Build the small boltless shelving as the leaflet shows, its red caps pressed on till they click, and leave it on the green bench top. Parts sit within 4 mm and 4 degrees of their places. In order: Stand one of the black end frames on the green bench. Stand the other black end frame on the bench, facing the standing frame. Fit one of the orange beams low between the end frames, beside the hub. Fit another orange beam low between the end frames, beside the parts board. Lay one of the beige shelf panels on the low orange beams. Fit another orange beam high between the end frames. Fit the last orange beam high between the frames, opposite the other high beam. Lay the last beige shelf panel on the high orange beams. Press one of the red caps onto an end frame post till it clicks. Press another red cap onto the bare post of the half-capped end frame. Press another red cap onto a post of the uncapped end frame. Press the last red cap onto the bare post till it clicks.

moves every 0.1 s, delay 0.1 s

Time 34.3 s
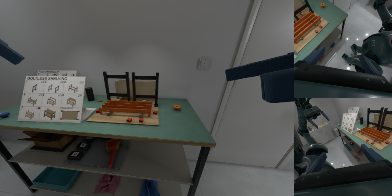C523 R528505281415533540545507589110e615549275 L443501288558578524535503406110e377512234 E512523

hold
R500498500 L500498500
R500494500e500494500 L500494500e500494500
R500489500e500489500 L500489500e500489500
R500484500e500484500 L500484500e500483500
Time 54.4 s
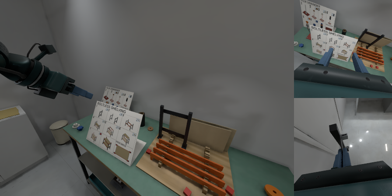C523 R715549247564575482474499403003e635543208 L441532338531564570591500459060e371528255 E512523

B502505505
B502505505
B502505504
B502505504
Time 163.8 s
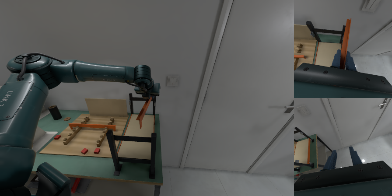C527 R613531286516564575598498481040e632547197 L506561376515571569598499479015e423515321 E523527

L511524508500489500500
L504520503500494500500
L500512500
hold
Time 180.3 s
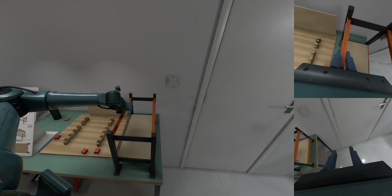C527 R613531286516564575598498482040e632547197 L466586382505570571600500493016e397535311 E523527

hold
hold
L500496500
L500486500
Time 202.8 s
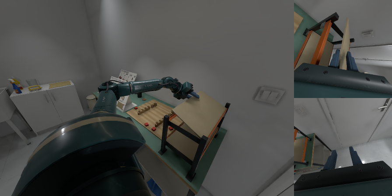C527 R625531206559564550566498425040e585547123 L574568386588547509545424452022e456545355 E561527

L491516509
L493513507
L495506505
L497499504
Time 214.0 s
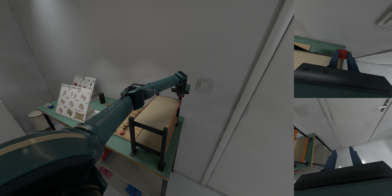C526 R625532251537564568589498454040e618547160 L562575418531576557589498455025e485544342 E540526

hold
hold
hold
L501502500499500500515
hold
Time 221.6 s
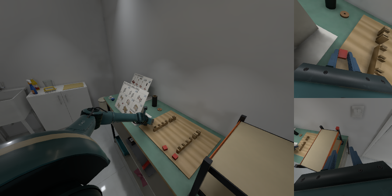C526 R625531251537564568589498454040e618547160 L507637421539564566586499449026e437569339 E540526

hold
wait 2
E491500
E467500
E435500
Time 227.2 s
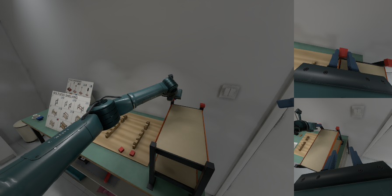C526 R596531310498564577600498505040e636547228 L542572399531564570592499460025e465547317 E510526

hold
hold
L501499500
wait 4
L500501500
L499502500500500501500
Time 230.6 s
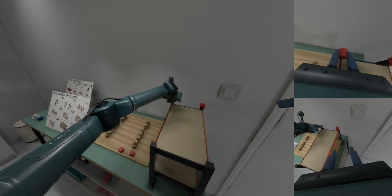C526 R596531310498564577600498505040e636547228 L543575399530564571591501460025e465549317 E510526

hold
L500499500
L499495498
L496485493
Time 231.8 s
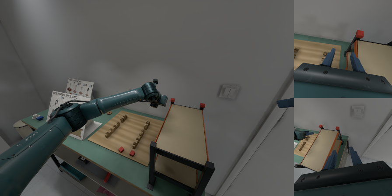C526 R596531310498564577600498505040e636547228 L518576383533567567589501454048e431553318 E510526

L465534470496505502500
L466535469496506502500
L467536469496506502500
L468537469496505502500
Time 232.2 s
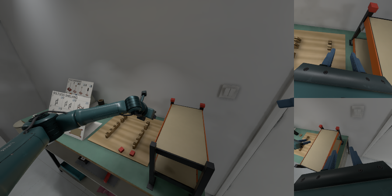C526 R596531310498564577600498505040e636547228 L503590371536570561585501448048e413559311 E510526

L469537469497505502500e465506477
L469536469497505502500e466505475
L469536469496505501500
L469536468496505501500
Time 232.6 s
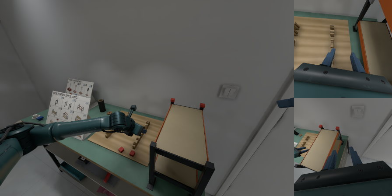C526 R596531310498564577600498505040e636547228 L490605357539574555581501442048e398563301 E510526

L469536469497504501500
L470534471498504501500
L475532475
L485525485499501501500
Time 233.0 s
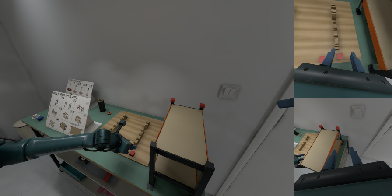C526 R596532310498564577600498505040e636547228 L477620344541577550577500437048e387565289 E510526

L494518494
L499509499
L500503500
hold
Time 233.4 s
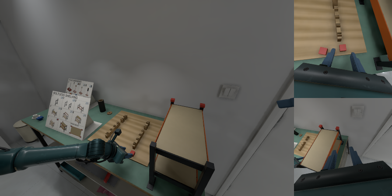C526 R596532310498564577600498505040e636547228 L473628340541577549577500436048e384566285 E510526

hold
L504507506501500499500
L509514511501501499500e509507509
L511519513e513509512
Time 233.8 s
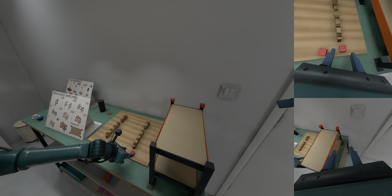C526 R596531310498564577600498505040e636547228 L474630342541577549577500436048e385567286 E510526

L511518513
L509517510
L506512507
L503505504
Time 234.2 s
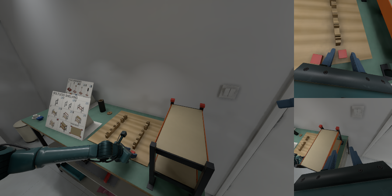C526 R596532310498564577600498505040e636547228 L478637347542577549576499435048e390572290 E510526

hold
L500500500
L500500500500500500460
L500500500500500500460
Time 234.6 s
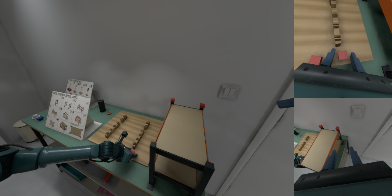C526 R596532310498564577600498505040e636547228 L479638347542577549576500435048e391573291 E510526

L500500500500500500460
L500500500500500500463
hold
hold
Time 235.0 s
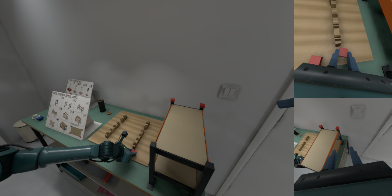C526 R596532310498564577600498505040e636547228 L479638347542577549576500435025e391573291 E510526

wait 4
L499501500
hold
hold
L500487500500501500500
L501472500500503500500
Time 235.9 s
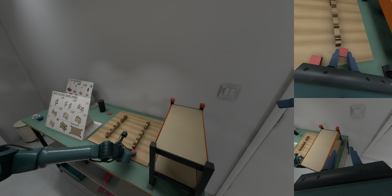C526 R596532310498564577600498505040e636547228 L479638347542577549576499435025e391573291 E510526

L503457499500507500500
L504451497500510500500
L507448496500512500500e493471503
L509448495500513500500
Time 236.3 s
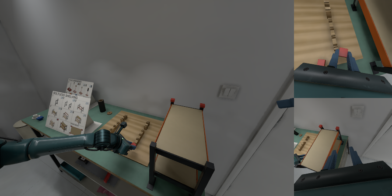C526 R596532310498564577600498505040e636547228 L480620347547576544569500428025e388565291 E510526

L512448494500515500500
L515449492499516500500
L519451490499517500500
L524453488500517500500
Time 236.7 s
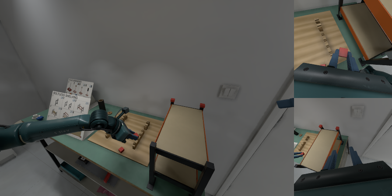C526 R596532310498564577600498505040e636547228 L485598344556576533552500414025e387555293 E510526

L528456486500518500500
L532459484500518500500e519484520
L535463481500518500500
L537467478500518500500
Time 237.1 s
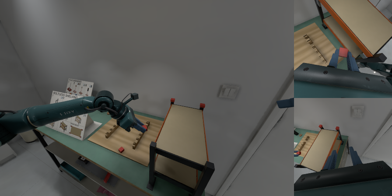C526 R596532310498564577600498505040e636547228 L498579337562576518528500404025e393549299 E510526

L539473473499518500500
L540477471500518500500
L540483468500518500500
L540488465500517499500
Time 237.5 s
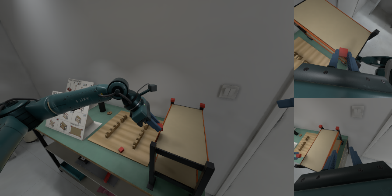C526 R596531310498564577600498505040e636547228 L514568326564577501501500400025e406544309 E510526

L540494463500516499500
L539497462500515500500
L539500462500514500500
L538502462500513499500e541495509
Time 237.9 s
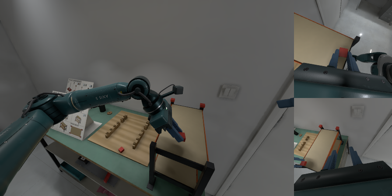C526 R596531310498564577600498505040e636547228 L531566311563577486478500402025e422542316 E510526

L536504464500512499500
L533506467500510500500
L523510476499506500500
L513512487500503499500
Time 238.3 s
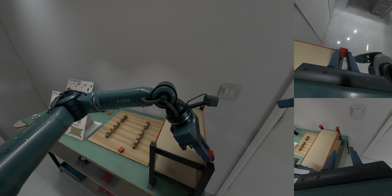C526 R596531310498564577600498505040e636547228 L546568296560577476463500407025e439541319 E510526

L504508495500501499500
hold
hold
hold
L497502501500501500500
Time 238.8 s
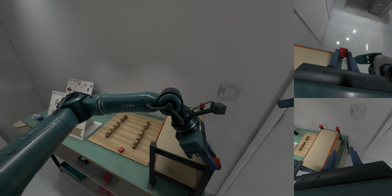C526 R596531310498564577600498505040e636547228 L548571294560576475461500408025e442543320 E510526

L495503502500502500500
hold
hold
L500500500
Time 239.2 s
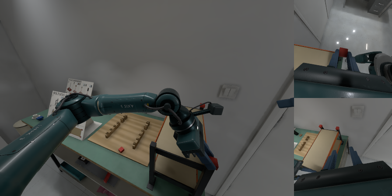C526 R596531310498564577600498505040e636547228 L547571295560576474460500408025e441544320 E510526

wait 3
L500501500500500501500
L500502500
L500502500499499501500
L500503500
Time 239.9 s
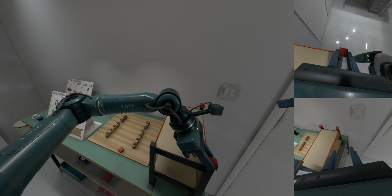C526 R596531310498564577600498505040e636547228 L547572295559577474460499408025e441544320 E510526

L500505500500500501500
L500506500
L500506500
L500506500
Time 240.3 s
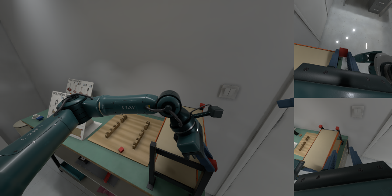C526 R596531310498564577600498505040e636547228 L547574295558577474460499408025e442544320 E510526

L500505500
L499505500
L499508500
L499510500
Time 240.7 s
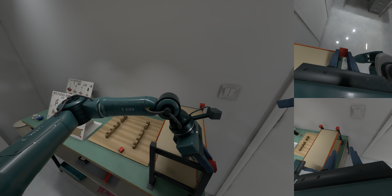C526 R596531310498564577600498505040e636547228 L547575295559576474460499408025e441545320 E510526

L499512500
L500500500500500501500
hold
hold
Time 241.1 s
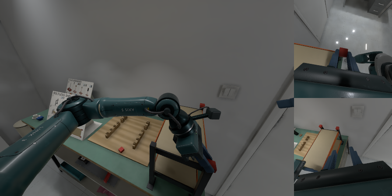C526 R596532310498564577600498505040e636547228 L547575295559576473460498408025e441546320 E510526

hold
hold
hold
L499500500501500501515
hold
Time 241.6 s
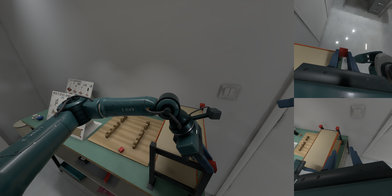C526 R596531310498564577600498505040e636547228 L547575295559576473460498408025e441546320 E510526

hold
hold
L498495502
L492483505
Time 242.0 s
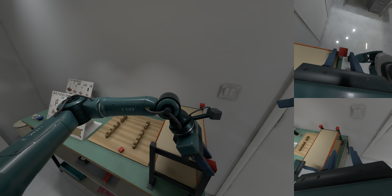C526 R596531310498564577600498505040e636547228 L546575295558577474460499408040e441545320 E510526

L482476512
L468480521
L458488529500499500503
L455493533500496500500
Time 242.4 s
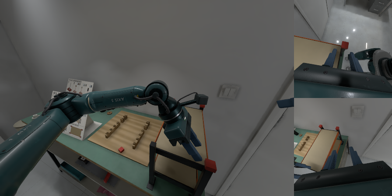C526 R596531310498564577600498505040e636547228 L537567301558577474461499408040e434543319 E510526

L455496533500493501500
L455498533500489501500
L454500532500487500500
L452504530500485500500
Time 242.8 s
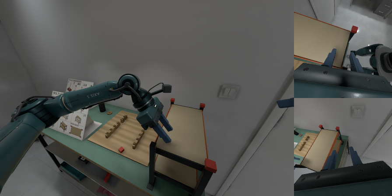C526 R596531310498564577600498505040e636547228 L517565315561577482472499404043e415545314 E510526

L450508526500484500500e454502472
L449511522500483500500
L448514517500482500500
L448517512500481501500
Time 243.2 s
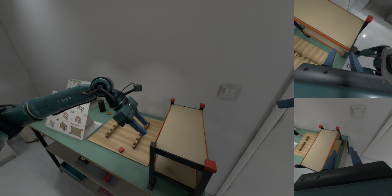C526 R596532310498564577600498505040e636547228 L496569325564577497496499400043e396546302 E510526

L449520509500481501500
L450522505500481500500
L451525502500481500500
L452527500500481500500
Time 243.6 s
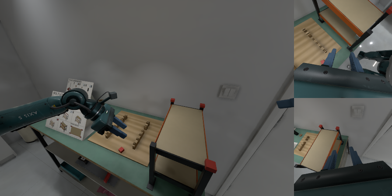C526 R596532310498564577600498505040e636547228 L475578328563577515524499403043e379548283 E510526

L454530500500481501500
L457535502500481501500
L463541507500482500500
L471546513500483500500
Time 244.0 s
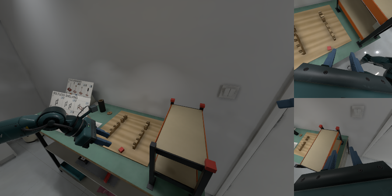C526 R596532310498564577600498505040e636547228 L456591328556577531550499413043e370546262 E510526

L481549518500483500500
L493551522500484501500
L503549524500486501500
L510545526501488500500
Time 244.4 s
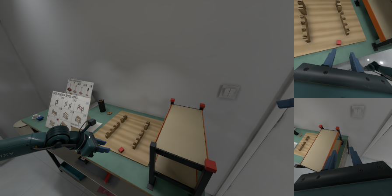C526 R596532310498564577600498505040e636547228 L449612336547577543568499427043e370548262 E510526

L513539523501490500500e515522532
L513529518500493500500e513516526
L510516513
hold
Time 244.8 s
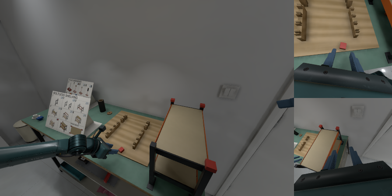C526 R596532310498564577600498505040e636547228 L454627345541577549577499436043e376557274 E510526

L501501501
L500500500
hold
L502503502
L507510506501500500500
